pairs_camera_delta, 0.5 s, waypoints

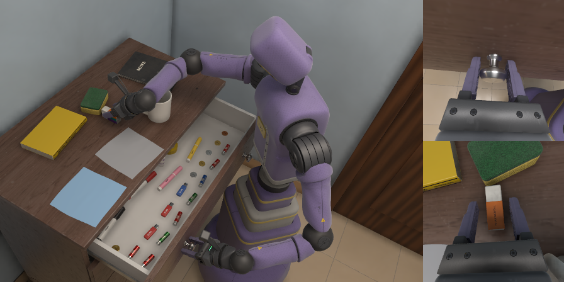R -323 -99 1276, -73 11 68, 48 -63 61, 42. L -65 310 1167, -83 -10 54, 48 -62 62, 34. Camera 1136, 12 -65 -75

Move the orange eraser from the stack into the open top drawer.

R: position x=+0 y=+0 z=+0 grip=-40 | L: position x=+5 y=+1 z=-1 rotation rx=+0.5 ry=+0.1 rz=+0.0 grip=-34
